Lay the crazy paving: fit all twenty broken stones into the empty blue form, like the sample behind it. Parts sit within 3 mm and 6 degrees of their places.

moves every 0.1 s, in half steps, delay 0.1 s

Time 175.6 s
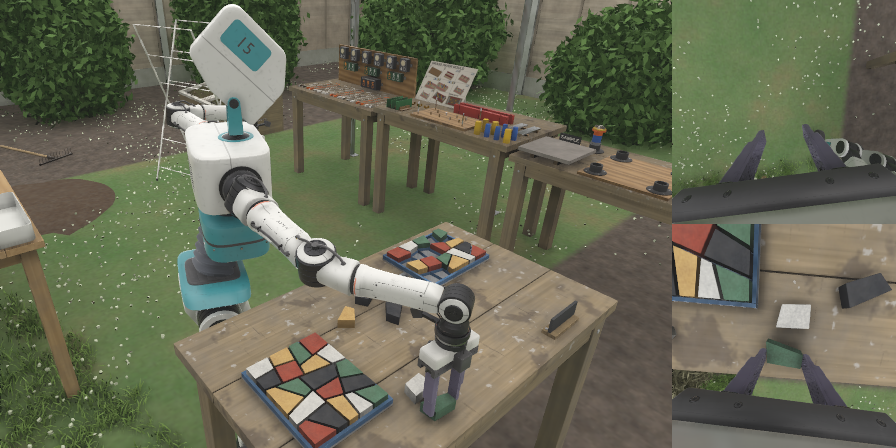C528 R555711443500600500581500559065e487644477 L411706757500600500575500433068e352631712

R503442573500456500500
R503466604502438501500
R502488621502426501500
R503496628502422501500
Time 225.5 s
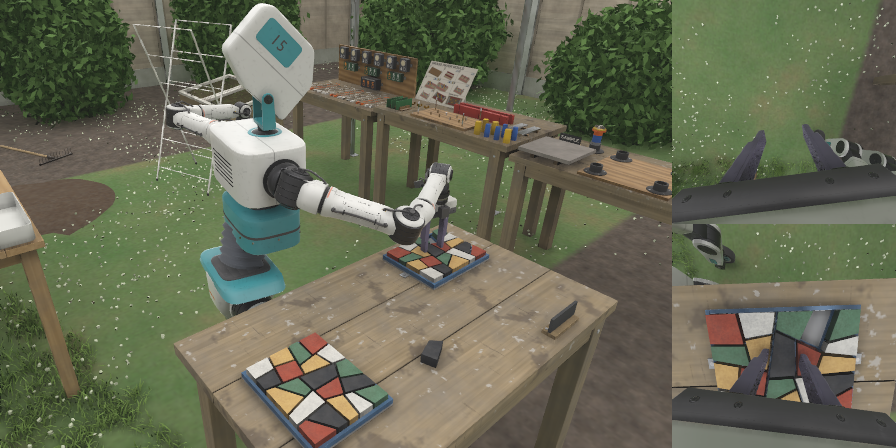C528 R580712608500600500588500548056e544656542 L403707764500600500585500447068e352631709

R489470434500516500500
R484480401500526500500
R480492380500530500500
R478498375499530502500
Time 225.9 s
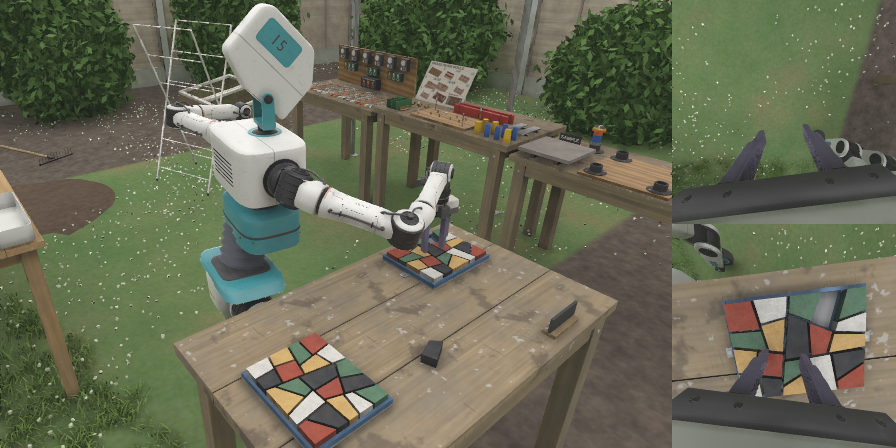C528 R577707594501600500593499538056e542654530 L403707764500600500585500447068e352631709

R477500372501532503500
R477500372499532502500
R479500373499532502500
R479500373499532502500
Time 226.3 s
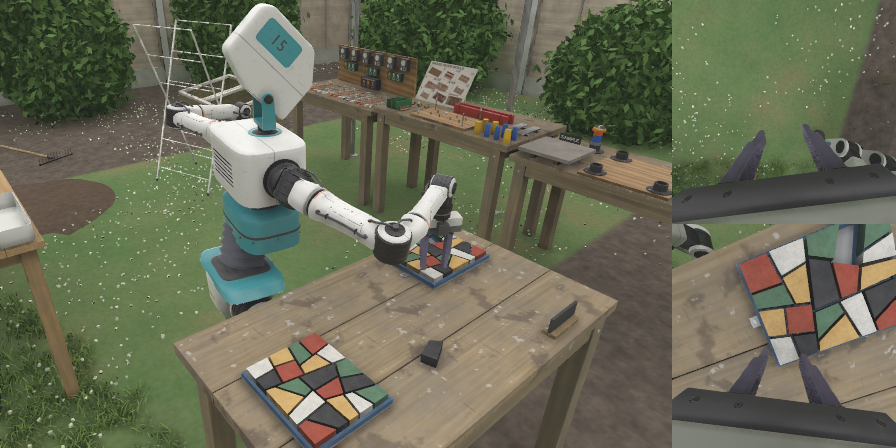C528 R573707567501600500599499515056e530649506 L403707764500600500585500447068e352631709

R479500373500530500500
R477500372500530500500
R477498372499532502500
R480498371499532502500
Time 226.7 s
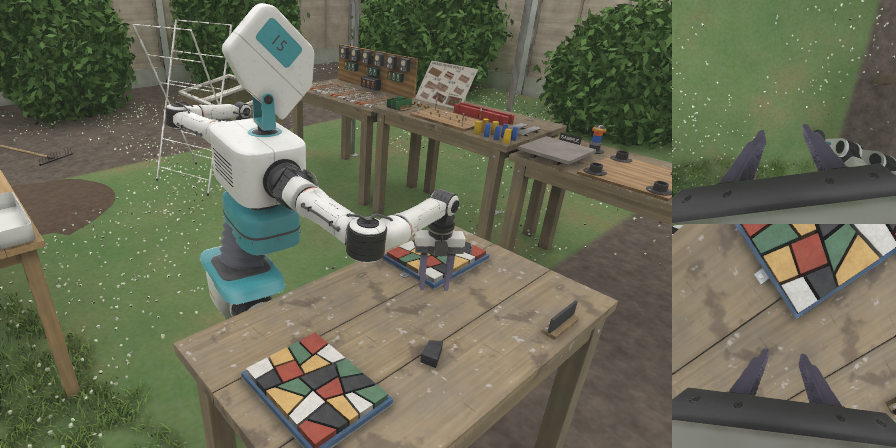C528 R568707539501600500600499491056e512635489 L403707764500600500585500447068e352631709

R480500371500532500500e427444473
R477500372500532500500e431456479
R478500375500530500500
R481504383498528499500
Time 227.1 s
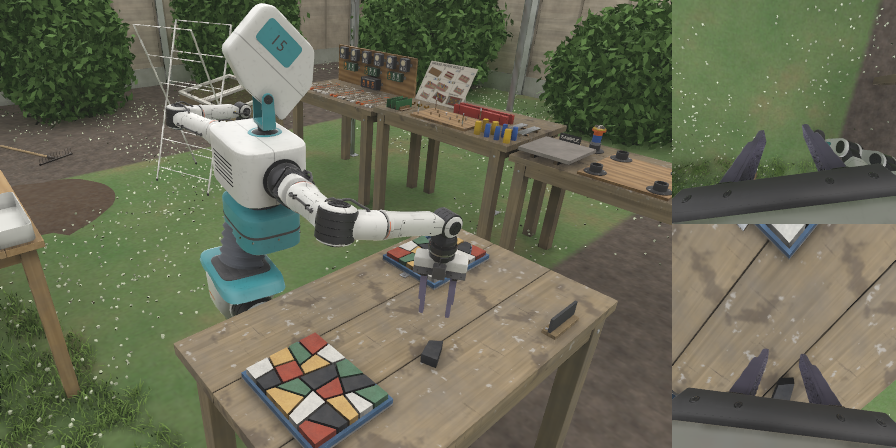C528 R563706511500600501595500468056e496622482 L403707764500600500585500447068e352631709

R484510406497524501500
R489514434499516502500
R495518467500508500500
R498518490
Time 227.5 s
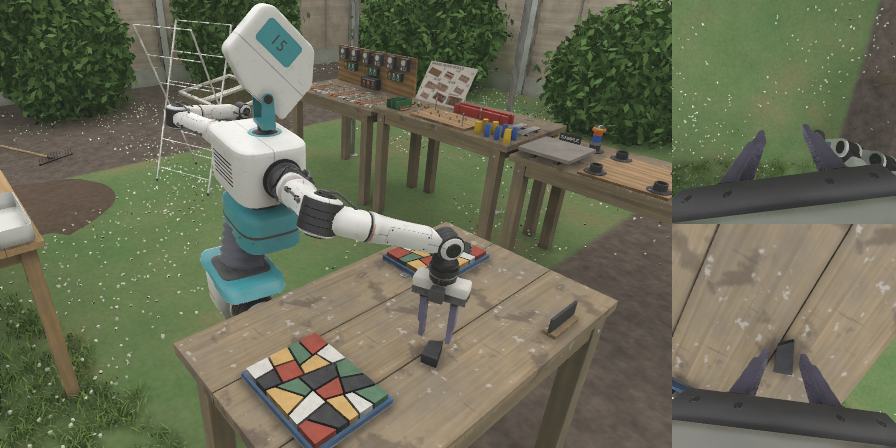C528 R560708491500600501587500452056e489618481 L403707764500600500585500448068e352631709

hold
hold
hold
R499506493
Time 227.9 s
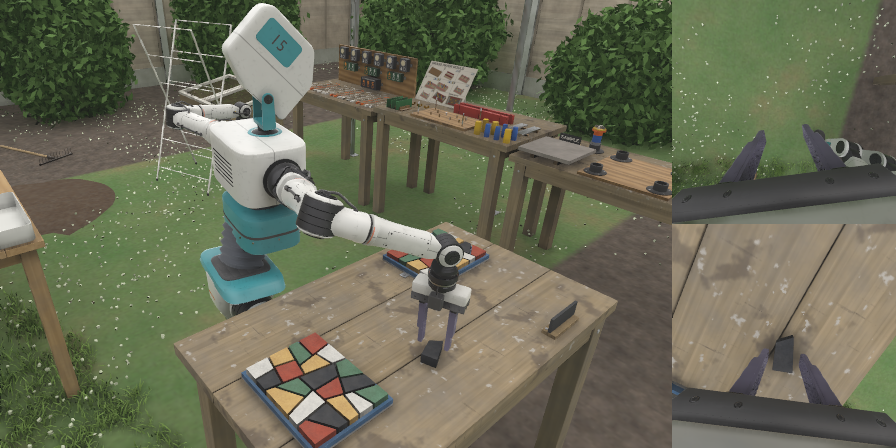C528 R559711489500600500587500451056e489618481 L403707764500600500585500447068e352631709

R495512487
R496518489
R497522497
R500518500
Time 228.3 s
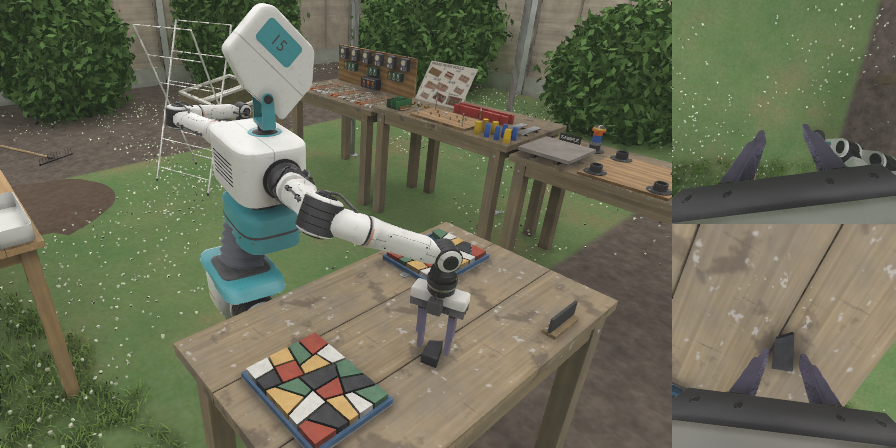C528 R559713487500600500587500451056e489618481 L403707764500600500585500447068e352631709

R500510500
R500504500
hold
hold
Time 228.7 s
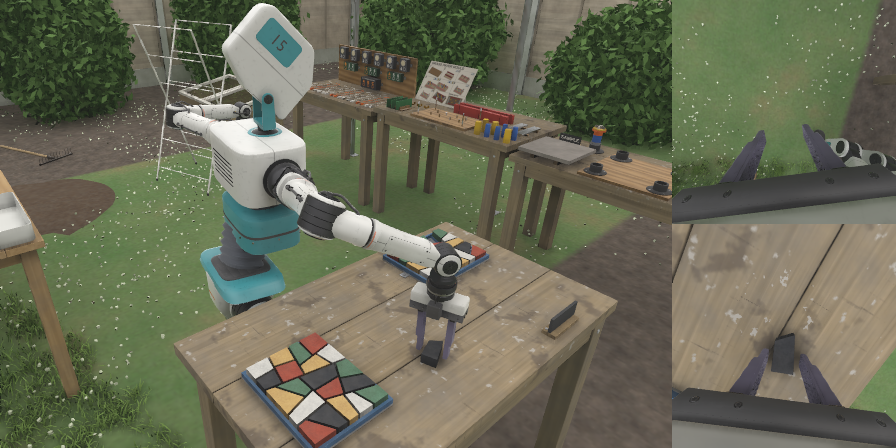C528 R559716487500600500587500451056e490618481 L403707764500600500585500447068e352631709

hold
R500500500500500500460
R500500500500500500460
R500500500500500500460
R500500500500500500460
R500500500500500500490
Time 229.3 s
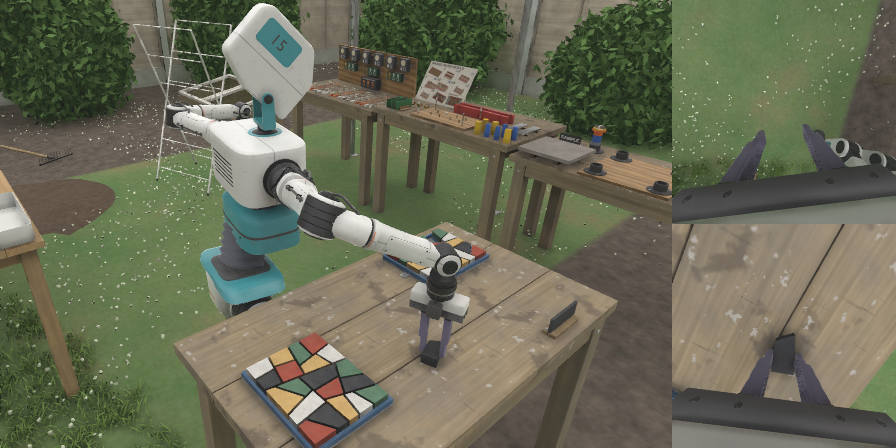C528 R559716488500600500587500451039e490618481 L403707764500600500585500447068e352631709

R500500500500500500490
R500486500500500500490
R500464500
R504444517500498500500
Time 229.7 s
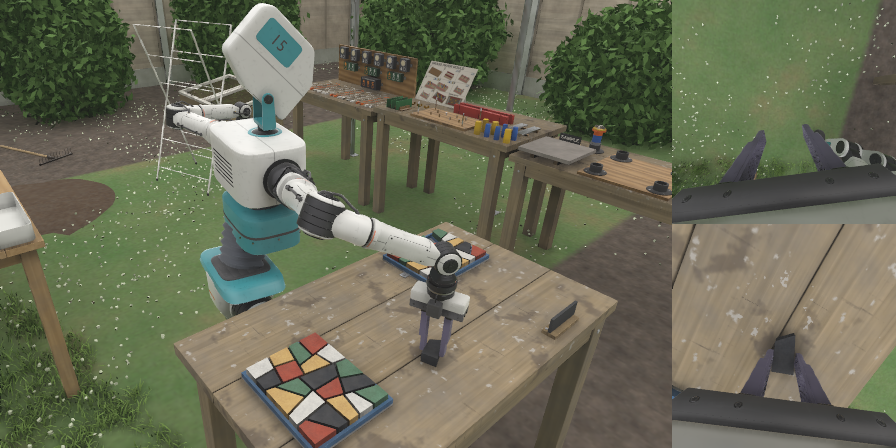C528 R559715488500600500587500451039e489618481 L403707764500600500585500447068e352631709

R508434547500494500500e496496500
R515444581500488500500e511510500
R521468607500484500500
R524488626500480500500
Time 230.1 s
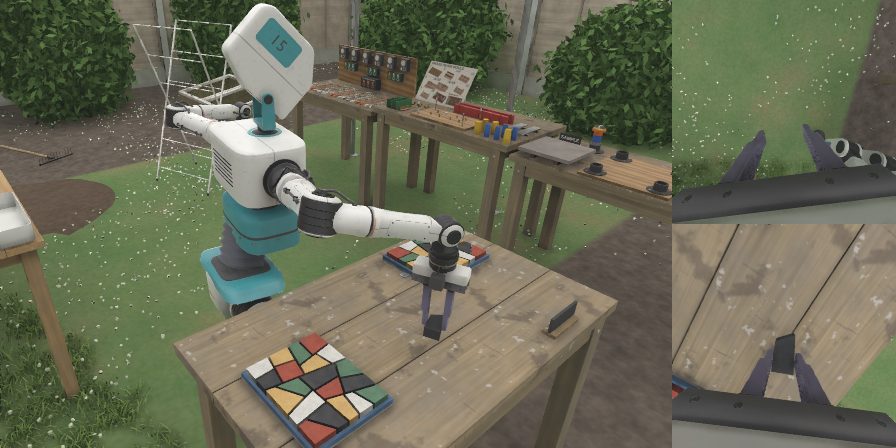C528 R560702497500600500589500455039e489617481 L403707764500600500585500447068e352631709

R522498630500480500500
R524500630502480501500
R524500630502480501500
R523500632502480501500
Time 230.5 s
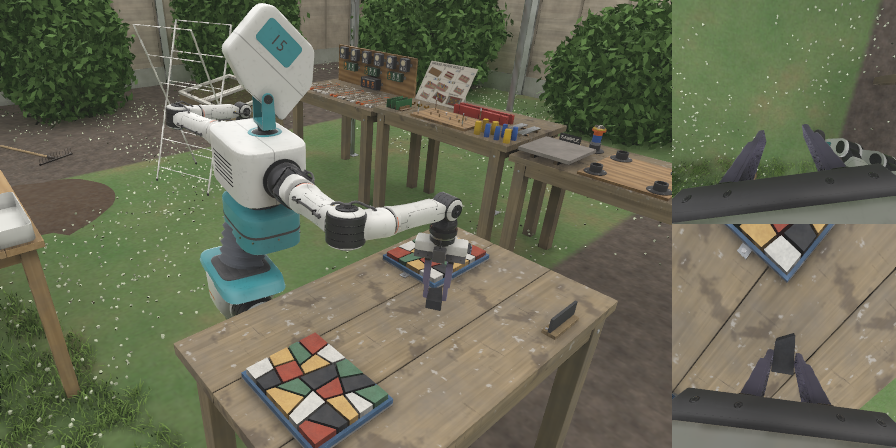C528 R565701525500600499595500469039e503626484 L403707764500600500585500447068e352631709

R523500632500480500500
R524500630501480498500
R524500630501480498500e582560583
R524500630502480501500
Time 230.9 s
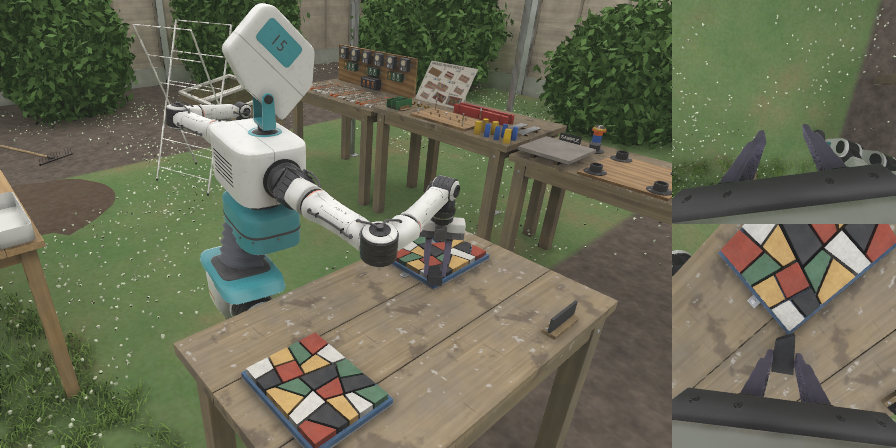C528 R571701557500600500599500485039e522644497 L403707764500600500585500447068e352631709

R524498630502480501500
R522500630501480498500
R524498630501478498500
R523498632501478498500
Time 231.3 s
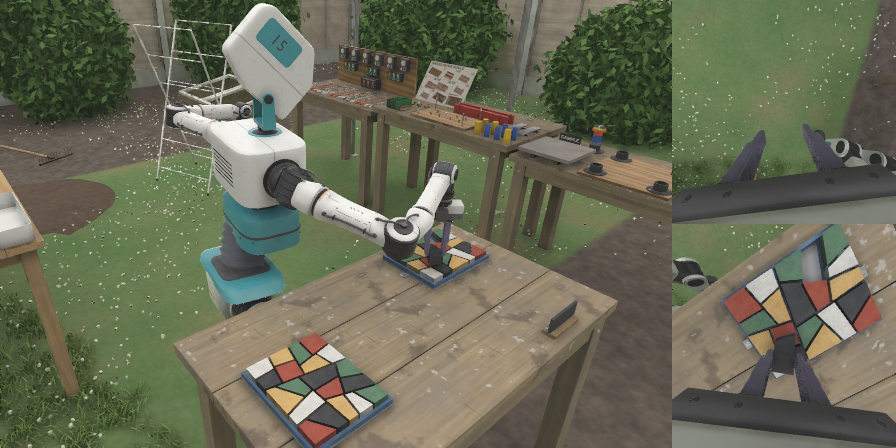C528 R576701581500600500600500498039e538653520 L403707764500600500585500447068e352631709

R523500632501480498500
R522500630501480498500
R522502625503480499500
R520506609503484499500
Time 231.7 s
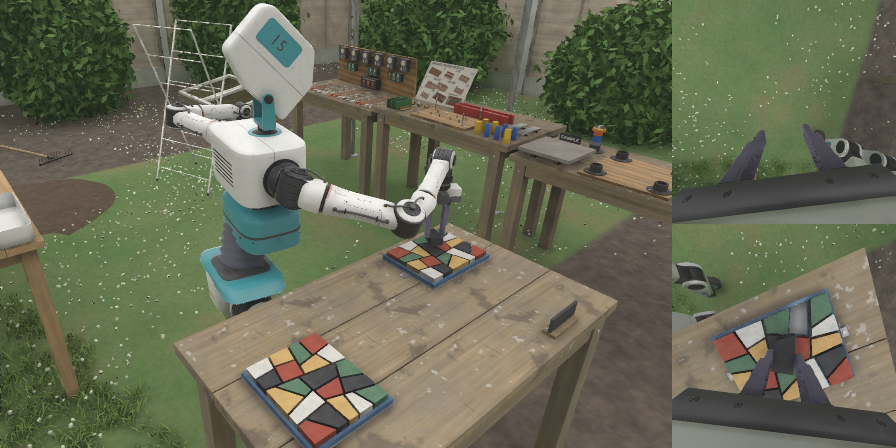C528 R581701613500600499599501516039e546653547 L403707764500600500585500447068e352631709

R516510583501488498500
R511514550501492498500
R506518522
R503516503
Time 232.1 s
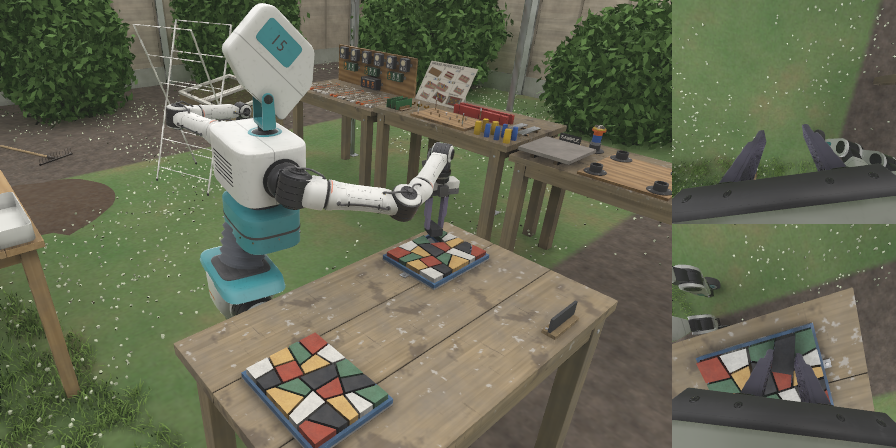C528 R584704629500600499597500524039e546651566 L403707764500600500585500447068e352631709

hold
hold
hold
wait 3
R498498499
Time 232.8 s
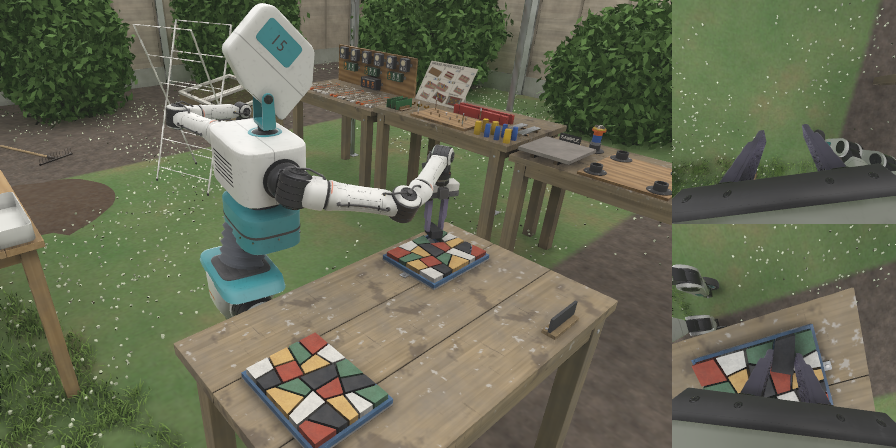C528 R584705629500600500597500524039e546652566 L403707764500600500585500447068e352631709

hold
hold
hold
R501502492
R502506486500498500500
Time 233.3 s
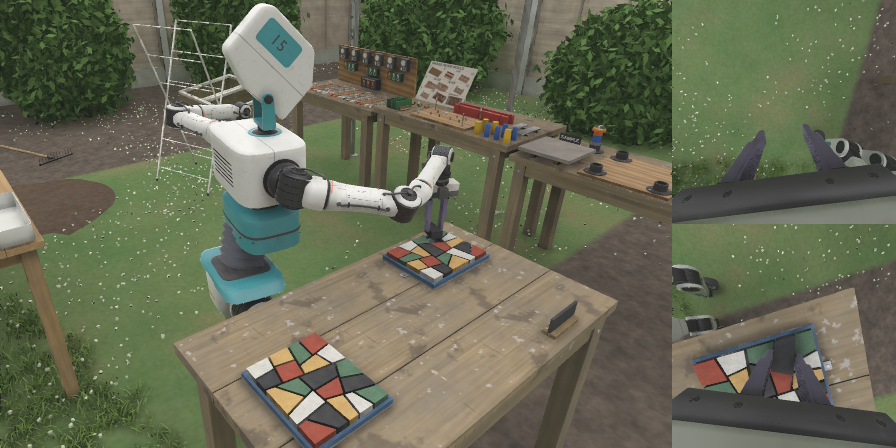C528 R584705628500600500597500524039e546652566 L403707764500600500585500447068e352631709

R501522487
R500536496
R500532500
R502518501
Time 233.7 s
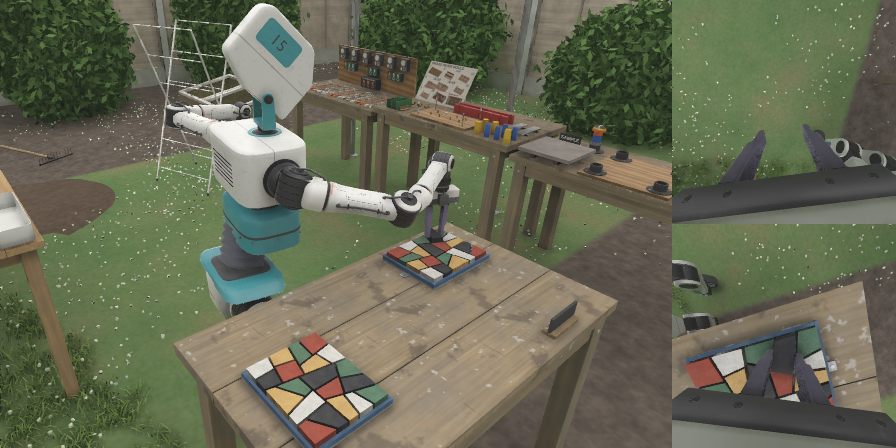C528 R584711626500600499597500525039e545654563 L403707764500600500585500447068e352631709

R500506500
hold
hold
R500500500500500500510
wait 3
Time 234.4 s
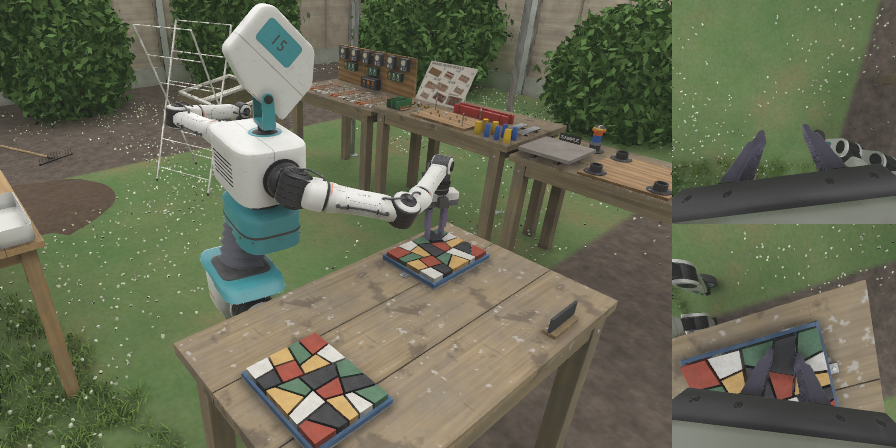C528 R585712626500600500597500525039e545655563 L403707764500600500585500447068e352631709

hold
hold
R500496500
R500478500
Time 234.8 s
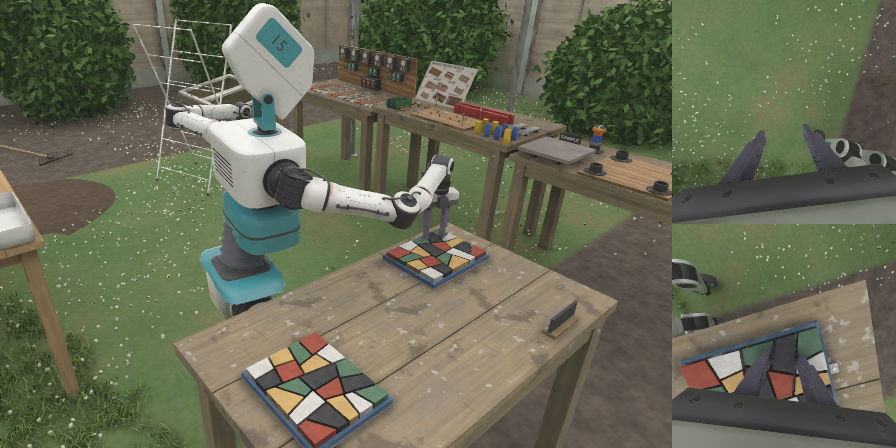C528 R585712626500600500597500525049e545655563 L403707764500600500585500447068e352631709

R497456497
R492430483
R486414466500498500500e510460461
R474424439500496500500e510450422
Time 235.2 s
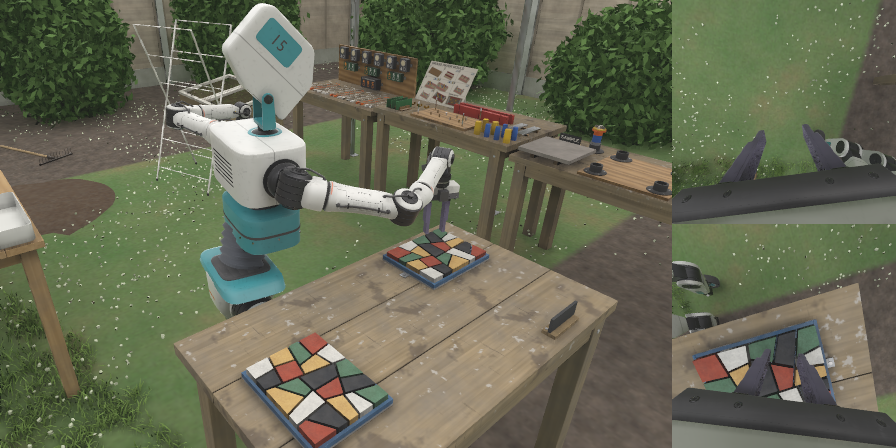C528 R584706626500600500597500525049e546652562 L403707764500600500585500447068e352631709

R461448413500494500500e505448393
R454474395499494502500e492466379
R450492389501492503500
R447502386500492504500
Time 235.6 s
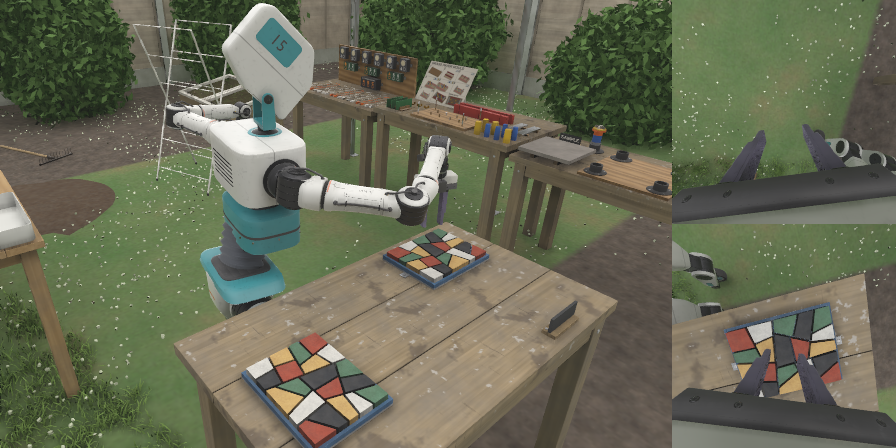C528 R577691608502600500596498528049e547642541 L403707764500600500585500447068e352631709

R448502384498492504500
R450502384499492502500
R449502386499492502500
R452502394499494502500
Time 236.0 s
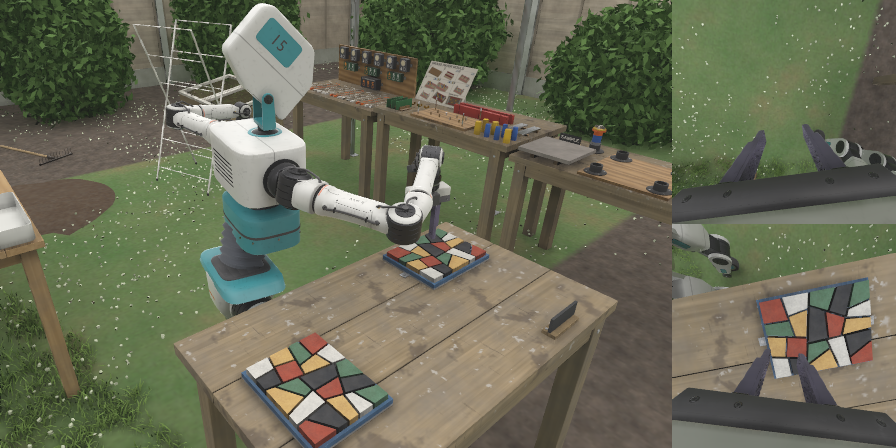C528 R566691583501600501594499534049e537642515 L403707764500600500585500447068e352631709

R457500407499494502500
R467500429
R479500454497496501500
R491502476
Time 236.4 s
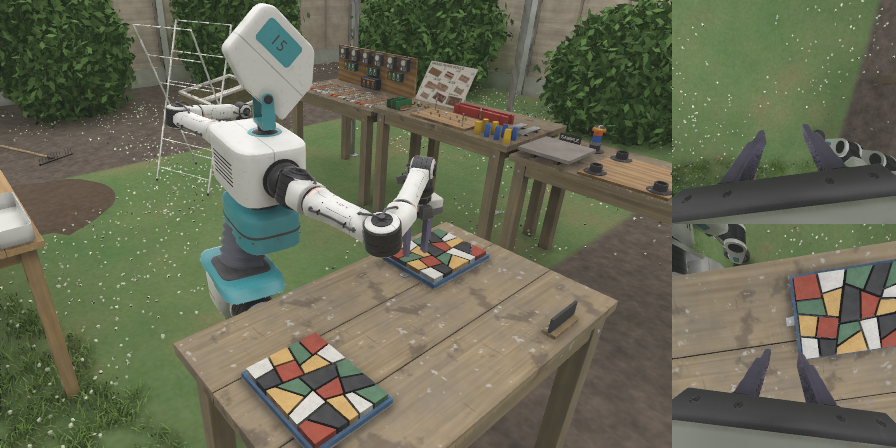C528 R557691564501600501593499538049e523638497 L403707764500600500585500447068e352631709

hold
hold
hold
hold
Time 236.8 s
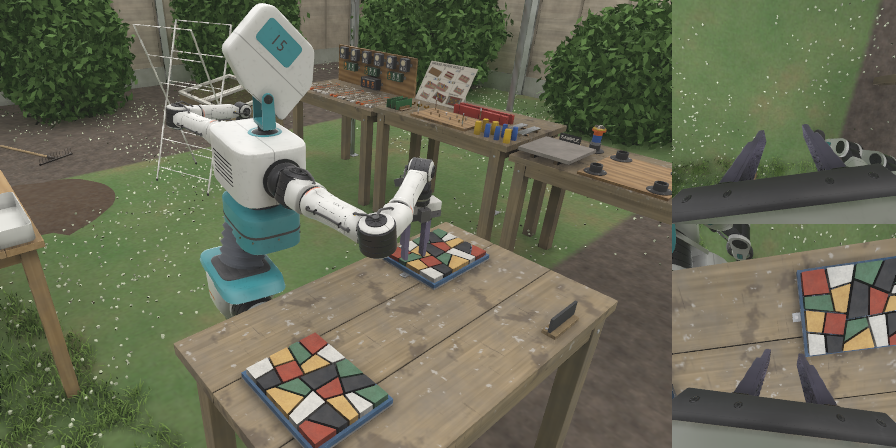C528 R555691561501600500592499539049e521637495 L403707764500600500585500447068e352631709

hold
hold
hold
hold
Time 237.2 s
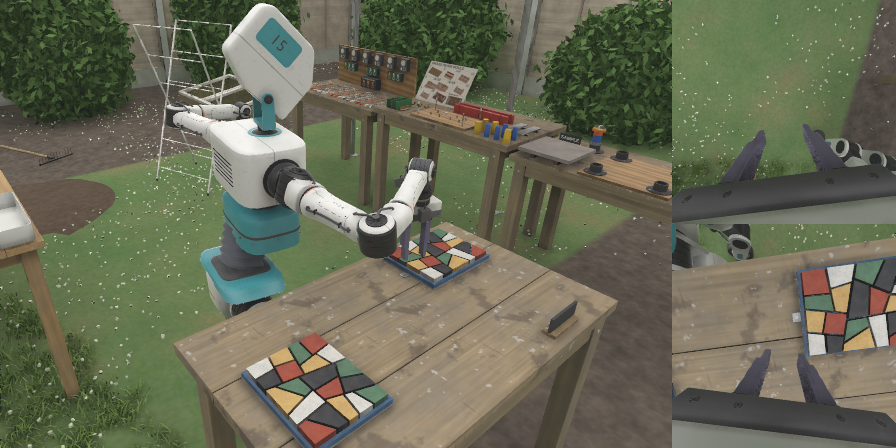C528 R555691561501600500592500539049e521637495 L403707764500600500585500447068e352631709

hold
hold
hold
hold
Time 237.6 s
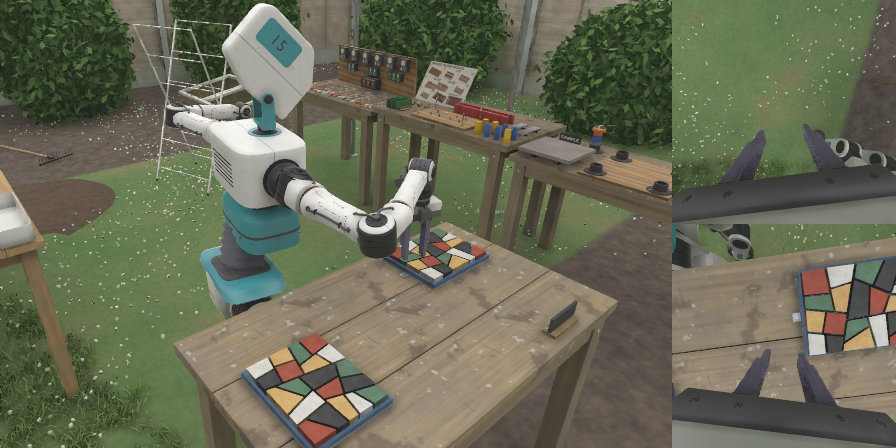C528 R555691561501600500592500539049e521637495 L403707764500600500585500447068e352631709

done
